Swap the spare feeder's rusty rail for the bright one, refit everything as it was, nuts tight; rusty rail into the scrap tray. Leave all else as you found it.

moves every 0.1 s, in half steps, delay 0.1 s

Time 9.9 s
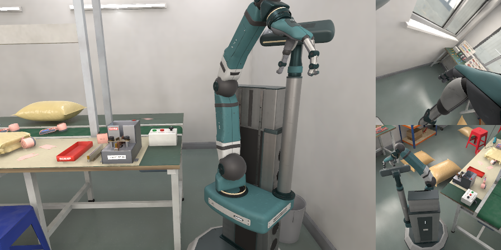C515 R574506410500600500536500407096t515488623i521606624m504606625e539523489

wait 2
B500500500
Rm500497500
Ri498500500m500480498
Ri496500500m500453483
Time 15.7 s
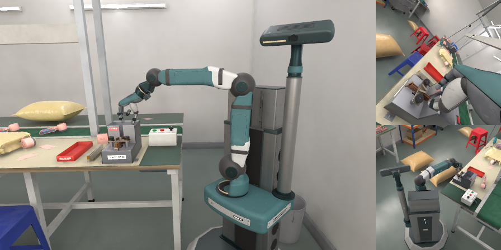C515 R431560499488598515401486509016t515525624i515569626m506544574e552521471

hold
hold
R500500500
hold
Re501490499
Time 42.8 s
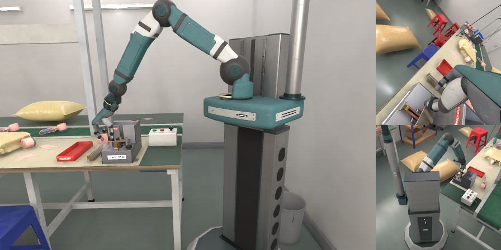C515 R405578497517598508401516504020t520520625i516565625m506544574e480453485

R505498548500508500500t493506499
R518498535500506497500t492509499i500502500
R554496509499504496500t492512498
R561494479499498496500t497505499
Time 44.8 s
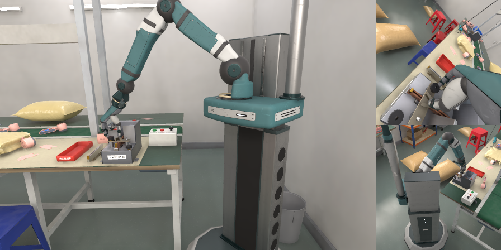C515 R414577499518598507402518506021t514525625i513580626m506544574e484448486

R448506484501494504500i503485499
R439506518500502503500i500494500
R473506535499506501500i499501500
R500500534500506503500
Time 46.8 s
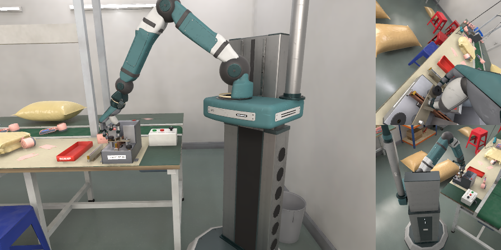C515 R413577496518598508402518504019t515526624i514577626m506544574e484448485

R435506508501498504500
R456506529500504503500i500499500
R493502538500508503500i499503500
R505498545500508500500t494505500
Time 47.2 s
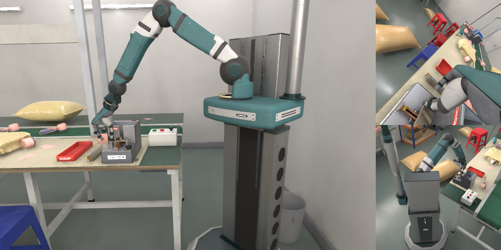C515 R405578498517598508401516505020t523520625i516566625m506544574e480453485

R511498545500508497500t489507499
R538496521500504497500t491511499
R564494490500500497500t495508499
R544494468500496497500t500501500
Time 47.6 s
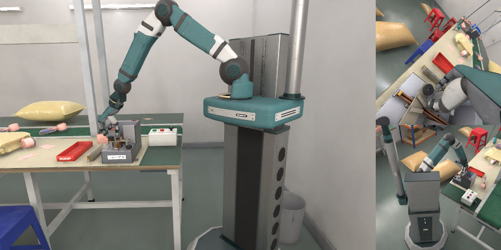C515 R412577504519598507402518509015t514526624i515568625m506544574e482451488

R507500459499492499500t501499500
R493504450499490499500t502498500
R489506446500490500500i502489499
R463508471501492501500i503485499
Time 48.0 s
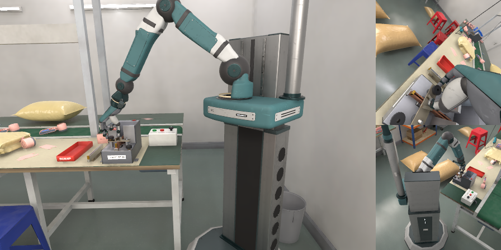C515 R413577497518598508402518505020t515525624i514578626m506544574e484448486

R436506507501498504500
R456506529500504503500i500499500
R493502538500508503500i499503500
R505498545500510500500t494506499
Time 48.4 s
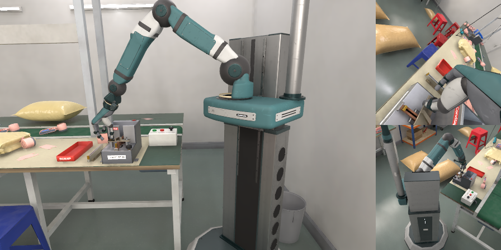C515 R405578498517598508401516505020t523519625i516566625m506544574e480453485

R510498544499508499500t492507499
R538496521500504497500t492512499
R564494490499500496500t496508499
R544494468500496497500t499501500
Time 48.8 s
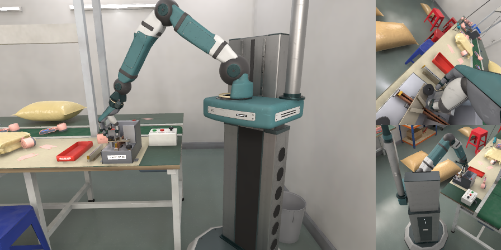C515 R412577504519598507402518509015t515526624i515569625m506544574e482451488

R507498459499492499500
R493504450499490499500
R490506448500490500500t501499500i503488499
R463508471501492501500i503485499
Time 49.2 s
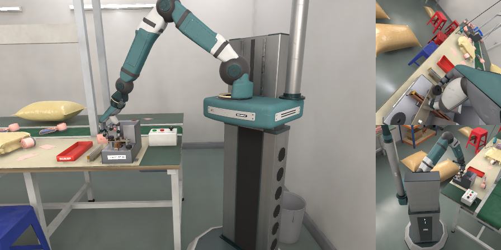C515 R413577497518598508402518505020t515526624i514578626m506544574e484448485

R436506507501498504500i502490499
R456506529500504503500i500499500
R491500540500508503500i499503500
R505498545501508501500t494505500
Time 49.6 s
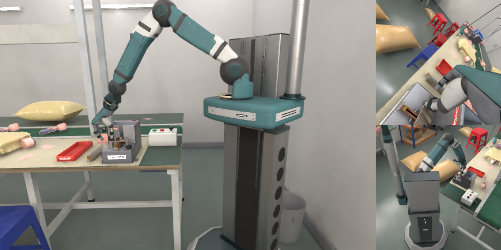C515 R405578498517598508401516505020t523520625i516566625m506544574e480453485

R511498545500508500500t492507499
R538496521499506496500t491512499
R564494490t495508499
R544494468500494497500t499501500
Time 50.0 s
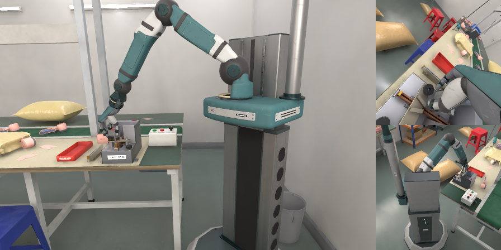C515 R412577504519598506402518510015t515526624i515568625m506544574e482451488

R507498459500490497500t501498500
R493504450499490499500
R489506446500490500500i502489500
R463508471500492503500i503485499
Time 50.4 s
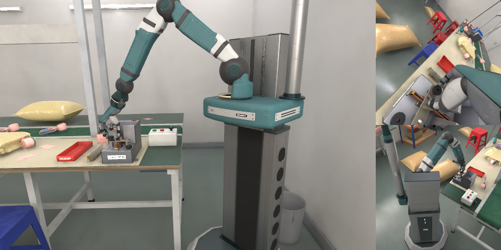C515 R413577497518598508402518505021t515525624i514578626m506544574e484448485

R436506507501498504500i502489499
R456506529500504503500i500499500
R493500535500508503500i499503500
R504498527t494506499
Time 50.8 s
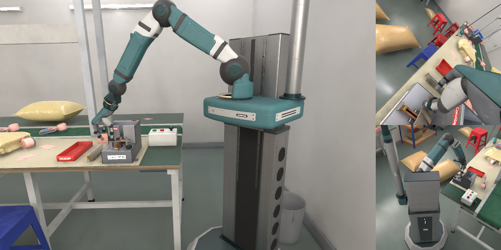C515 R405578498517598508401516505021t522519625i516566625m506544574e480453485

R498502516t492508499
Rt492511498
Rt491514498
R494500500t492516497
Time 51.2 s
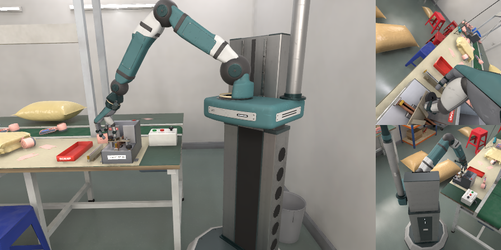C515 R406578501516598508401516506025t518516625i515568625m506544574e481453487

Rt494518497
Rt498518497
R497498514500502500500t502519497
R501496530499506499500t505518497
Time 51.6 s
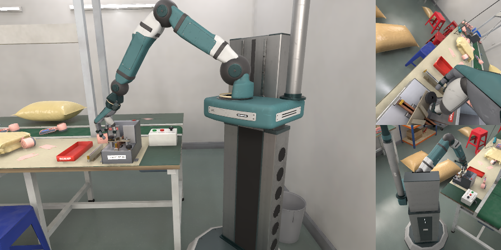C515 R406578501516598508401516506020t507521624i515568625m506544574e480453487

R528494520499506496500t506514498
R562492498499504496500t505503500
R554494475499498496500t503492502
R516498462500492497500t502489502
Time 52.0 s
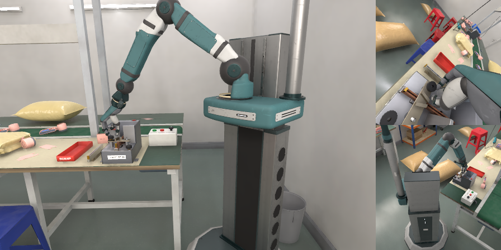C515 R414577503519598507402518509006t514536622i515570625m506544574e483450488

R496504453500490497500t501490502
R495506446500490500500i502489499
R473508464500492503500i503485499
R438506500501496504500i502487499
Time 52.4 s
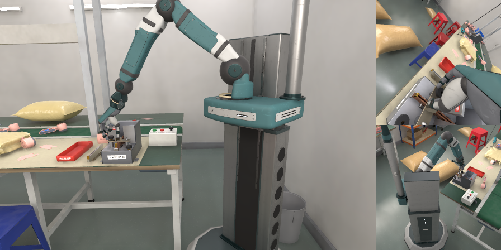C515 R413577495518598508402518503017t515525624i515571625m506544574e484448484

R446506525500502503500i500498500
R486502537500508503500i499503500
R505498542501510501500t495504499
R504498547500508500500
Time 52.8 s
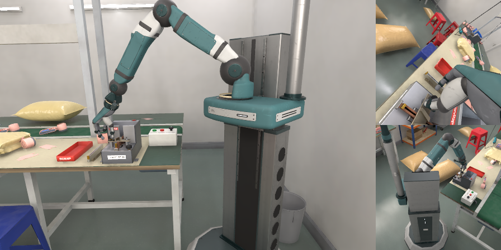C515 R406577500516598508401516506023t522518625i515567625m506544574e480453486

R518498527500504497500t492511498
R544496496500500494500t497507499
R543492472499496496500t500502500
R519496465499494499500t502499500
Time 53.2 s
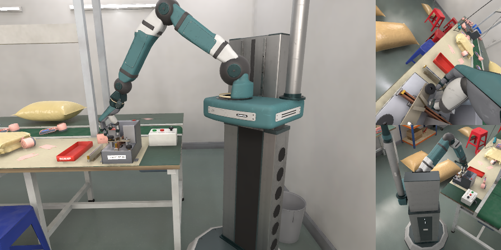C515 R412577503519598507402518508014t513527624i515569625m506544574e483451488

R500504463500492500500
R496506462500492500500i501493500
R485506476500496503500i502492500
R467506498500500506500
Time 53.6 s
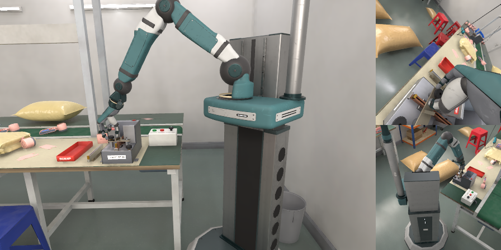C515 R412577495518598508402518503016t515525624i515570626m506544574e483449485

R470504518500502503500i500499500
R487502532501506501500t500499501i499501500
R501498538500508500500i499502500
R504498538500508500500t498504500
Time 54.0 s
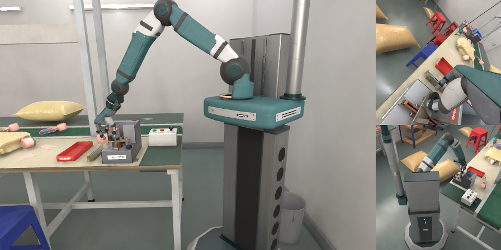C515 R408577500516598508401516506020t517520625i515568626m506544574e481452486

R517498520500504497500t499505499
R534494500500500494500
R530492482499498496500t500501500
R512498469499494499500
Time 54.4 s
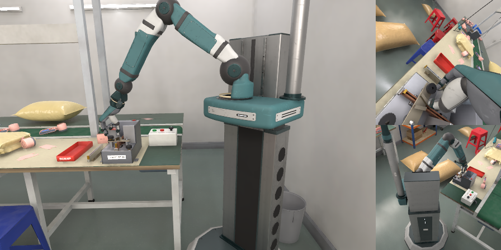C515 R412576503519598507402518508016t515526624i515569626m506544574e483450488

R500504463500492500500t500499500
R496504462500492500500i501494499
R485504476500494503500i502492499
R467506498501498504500i501494499
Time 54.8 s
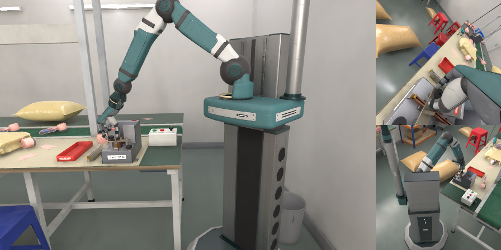C515 R412577496518598508402518503017t515525624i515570626m506544574e483449485

R470506518500502503500i500499500
R488502531500506503500
R500498537499508501500t499502500
R505498537500508500500i500501500
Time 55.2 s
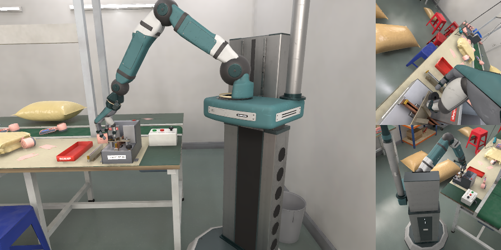C515 R408577500516598508401516506020t516521625i515568625m506544574e481452486

R518498521t499505500
R534494500
R527496487t500501500
R507502484501498501500
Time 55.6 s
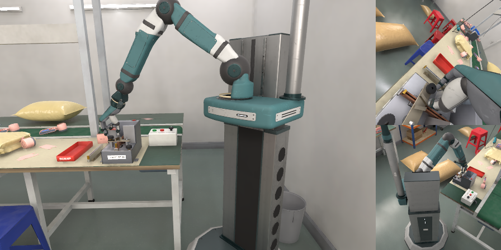C515 R412577503516598508402516509016t515526625i515569625m506544574e483450488

R493506484501496507500t500499500i500499500
R489506483503496511500
R493502487501498510500i500498500
R496502496501498504500i500498500
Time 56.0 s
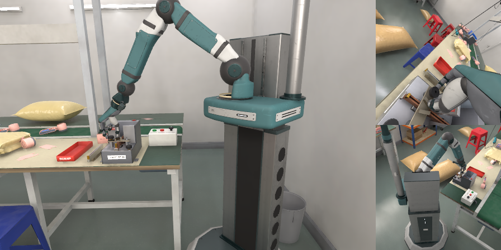C515 R411577500511599509401510506018t514523625i515569626m506544574e483450486

Rt502502500i500499500
Rt502507499i500496500
Rt501513500i500494500
hold
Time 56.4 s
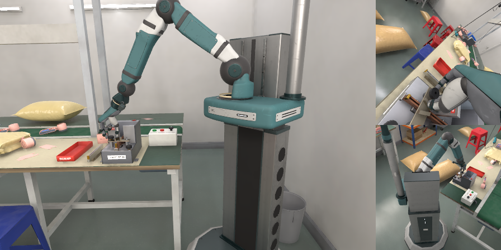C515 R410577500510599510401509506017t514523625i515567626m506544574e483450486

R499504499t501509499i500499499
Ri501495499
Rt501515496i501488497m500500499
Rt502524493i503480494m500500497
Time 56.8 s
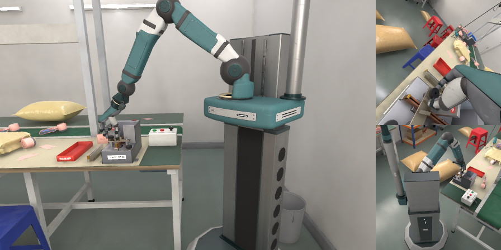C515 R410577500510599510401509506016t514524626i515567626m506544574e483449486

Rt503531490i504474491
Rm500500497
Ri504476491m500500497
Rm500500497
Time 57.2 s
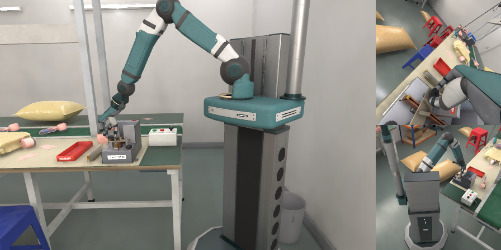C515 R410577500510599510401509506008t514531624i515564625m507544570e483450486

Rm500500497
hold
Rm500500497
hold
hold
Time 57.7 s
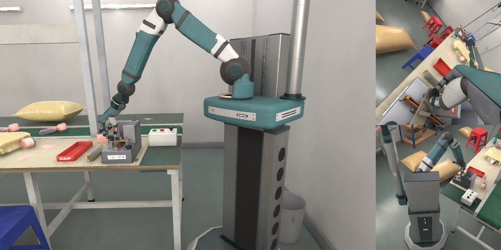C515 R410577500509599510401509506008t514531624i515564625m507544567e483450486

R500500500m500500497
R500496500
R500490500t504523492i504477491m500501498
R500482497t504516496i503483495
